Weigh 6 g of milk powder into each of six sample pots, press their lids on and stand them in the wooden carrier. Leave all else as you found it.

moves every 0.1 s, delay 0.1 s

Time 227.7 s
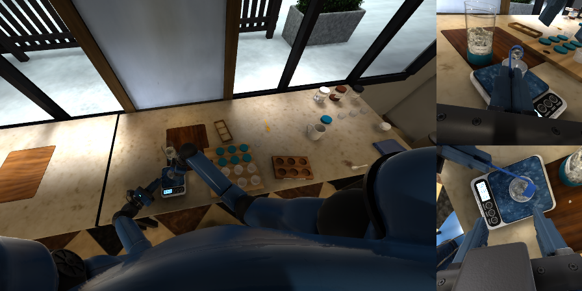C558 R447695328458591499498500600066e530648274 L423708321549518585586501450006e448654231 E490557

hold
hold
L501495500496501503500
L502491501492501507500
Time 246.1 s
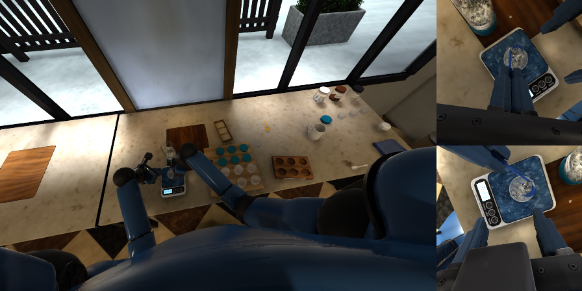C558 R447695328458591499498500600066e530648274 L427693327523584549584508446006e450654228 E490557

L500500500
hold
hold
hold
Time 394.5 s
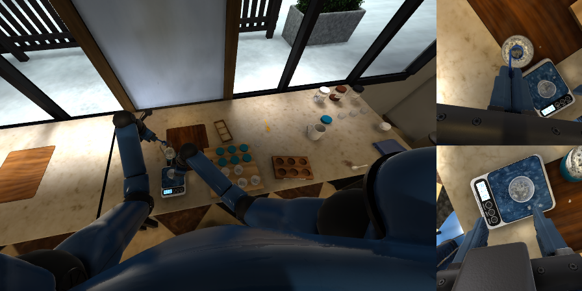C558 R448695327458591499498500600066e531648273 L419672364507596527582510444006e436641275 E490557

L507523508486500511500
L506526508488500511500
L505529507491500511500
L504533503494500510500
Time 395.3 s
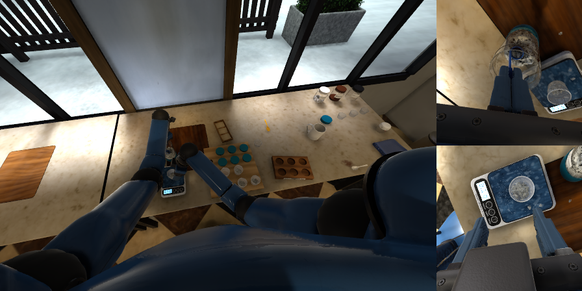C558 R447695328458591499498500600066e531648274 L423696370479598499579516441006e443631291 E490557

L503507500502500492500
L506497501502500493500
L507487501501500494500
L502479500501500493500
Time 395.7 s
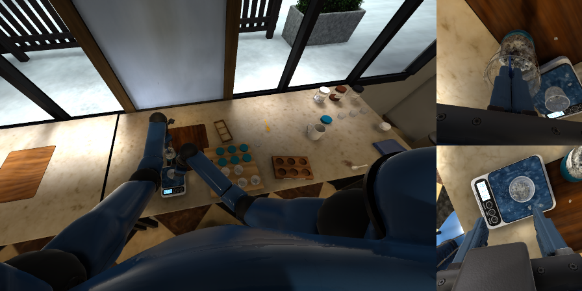C558 R447695328458591499498500600066e531648274 L424700370487599501580511441006e441631291 E490557

L496474498502500493500
L491474495505500497500
L489478492508500500500
L493487493506500501500
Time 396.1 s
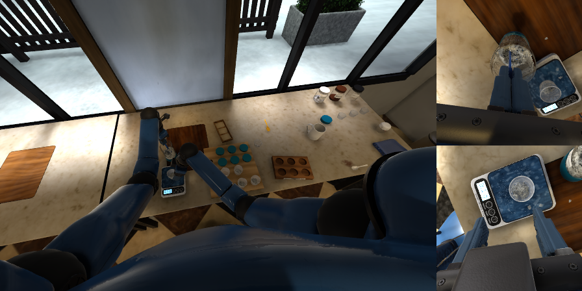C558 R447695327458591499498500600066e531648274 L423689369496600506581507441006e439634287 E490557

hold
L500500500
hold
R500500500
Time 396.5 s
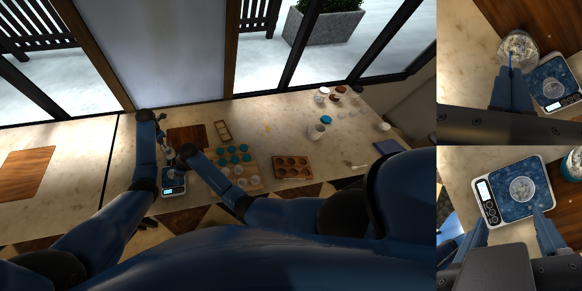C558 R447694328458591499498500600066e531648274 L421685368495599511581511442006e439637284 E490557

hold
hold
L496497495507500495500
L493494492513500490500
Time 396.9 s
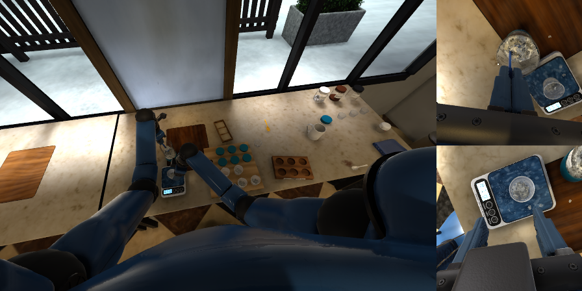C558 R447695327458591499498500600066e531648274 L421686368495599511581511442006e439637283 E490557

L492494489515500489500
L492495490515500489500
L493496491514500488500
L494494492513500489500
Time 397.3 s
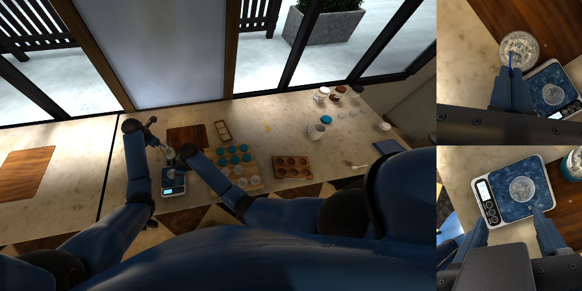C558 R447695328458591499498500600066e531648274 L418683364510594532582511444006e436644271 E490557

L498485497506500495500
L502475501498500502500
L505470501492500506500
L508471496490500507500
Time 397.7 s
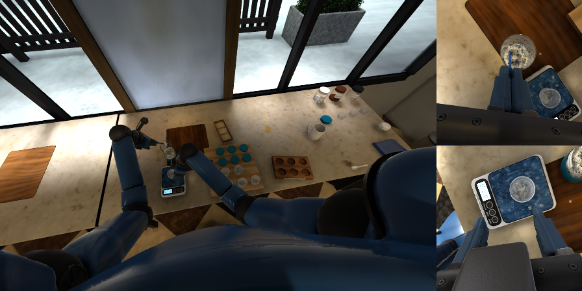C558 R448695328458591499498500600066e531648274 L417678362518589542583509445006e435646267 E490557

L510482482492500506500
L512496467495500504500
L512506461497500502500
L512513462498500501500
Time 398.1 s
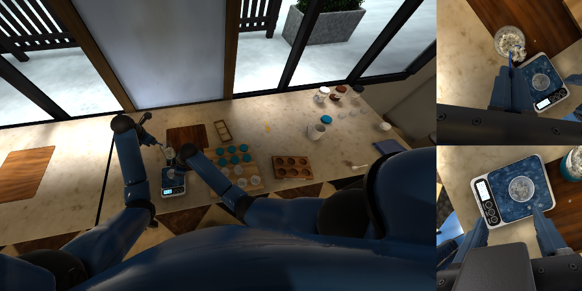C558 R447695327458591499498500600066e530648273 L421669354509595530582510444006e437646266 E490557

L511522466500500500500
L509529469502500499500
L508532471502500498500
L508531472503500497500
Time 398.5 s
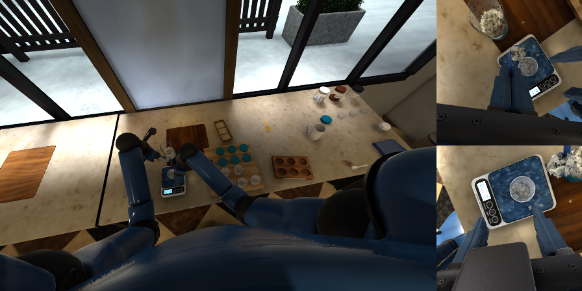C558 R447694328458591499498500600066e531648274 L426676341508595530582511444006e443652251 E490557

L505525477505500496500
L501519482508500494500
L498514487511500491500
L495510491514500489500
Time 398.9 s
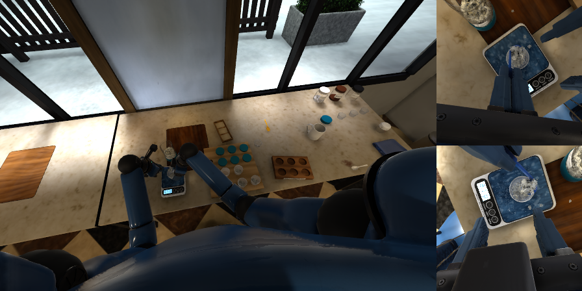C558 R447695327458591499498500600066e531648274 L429689330513592536583510445006e447654234 E490557

L494509493515500489500
L495510493515500489500
L495510494515500489500
L495511494515499489500
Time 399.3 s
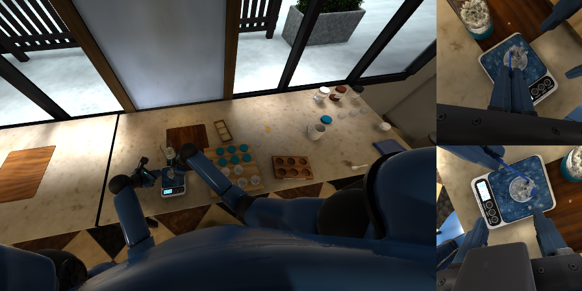C558 R447695327458591499498500600066e531648274 L427694326529577557584508447006e452654225 E490557

L496512494514499489500
L497511495514500489500
L497512495514501489500
L497513495515501489500
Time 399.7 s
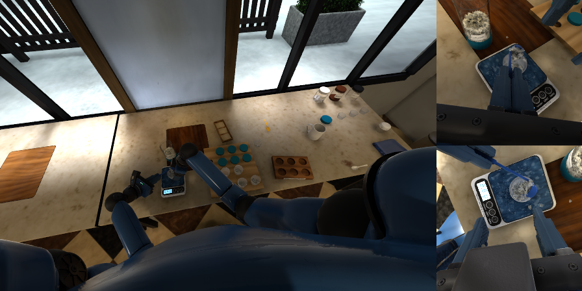C558 R447695328458591499498500600066e531648274 L425699323540557572586505449006e456654223 E490557

L497512496515500489500
L497512497514500489500
L498512498514500488500
L499511498514500489500
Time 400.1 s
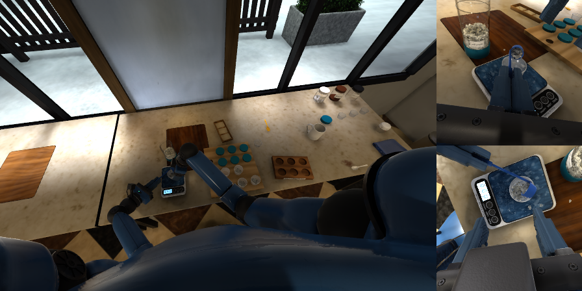C558 R447695327458591499498500600066e531648274 L424704321547535581586503449006e453654227 E490557

L499509498513500491500
L499507499510500493500
L500504499505500496500
hold
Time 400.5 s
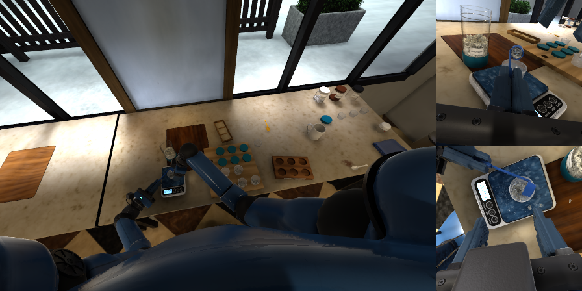C558 R447695327458591499498500600066e531648274 L423709321550508586586500450006e444654234 E490557

L501500500
hold
hold
hold
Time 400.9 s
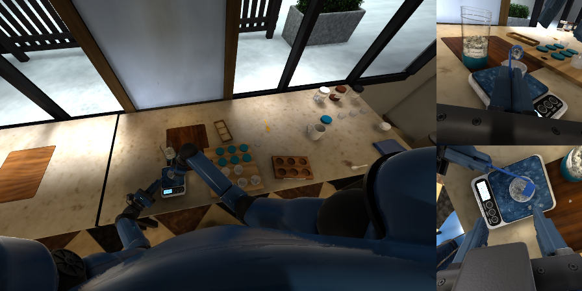C558 R447695328458591499498500600066e531648274 L423709321550506586586500450006e443654235 E490557

hold
hold
L501496500496500503500
L501492500492500506500
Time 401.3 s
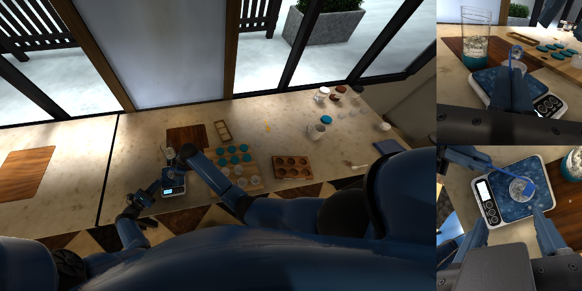C558 R447695327458591499498500600066e531648274 L423709321550506586586500450006e443654234 E490557

L501489501489500509500
L502487502487500510500
L503486503486500511500
L502487504486500511500
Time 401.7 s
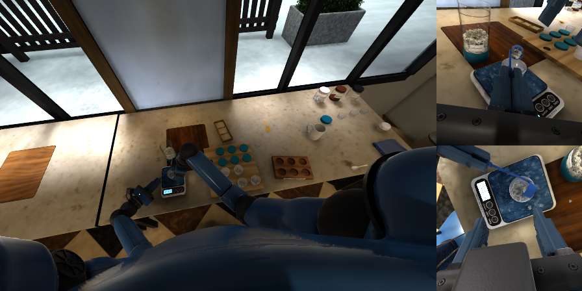C558 R447695328458591499498500600066e531648274 L423705321548527583586502449006e452654228 E490557

L502487505486500510500
L502486506486500510500
L501478512488500510500
L498470518489500509500
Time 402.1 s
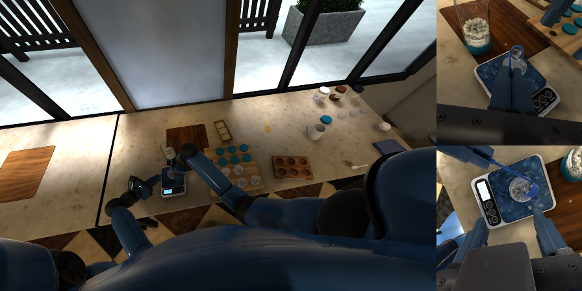C558 R447695327458591499498500600066e531648274 L424700323543549576586504449006e455654224 E490557

L496464523489500509500
L495461527488500509500
L495460529487500509500
L495462531487500510500
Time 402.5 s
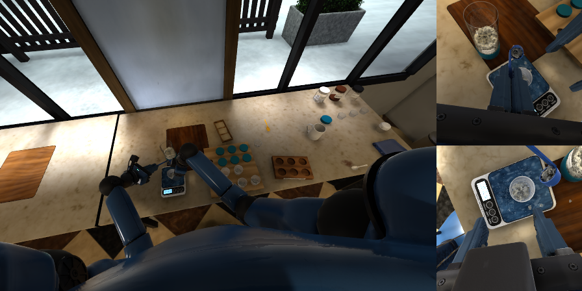C558 R447694328458591499498500600066e531648274 L423686331534567565585507448006e448654231 E490557

L495472537486500510500
L495481543486500510500
L495489546486500511500
L496495545487500511500
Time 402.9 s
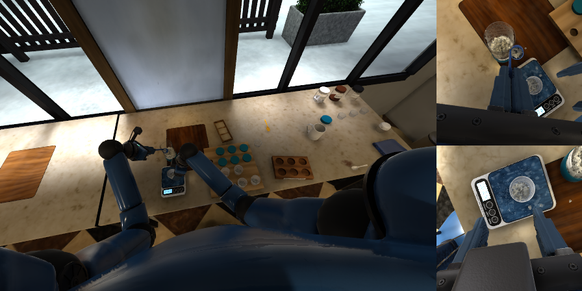C558 R447695328458591499498500600066e531648274 L420672347523584549584509446006e438651254 E490557

L499503535487500510500
L502510523487500510500
L505517513487500511500
L507520509486500511500
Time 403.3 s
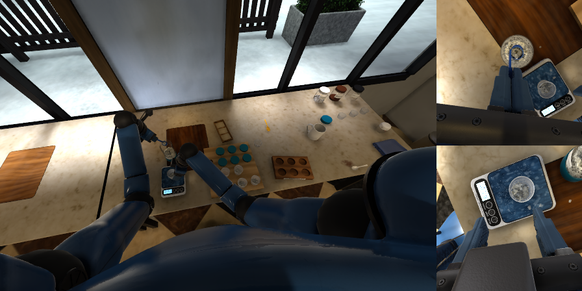C558 R447695327458591499498500600066e531648274 L419672364509595530582510444006e436641275 E490557

L507522508486500511500
L507524509487500511500
L506530508492500510500
L506535505498500509500
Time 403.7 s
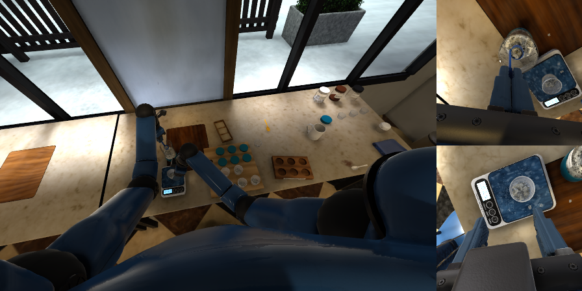C558 R447695328458591499498500600066e531648274 L422681369493599508581511442006e440634287 E490557

L504532502501500506500
L501526500
L499521499500500499500
L499516498499500497500
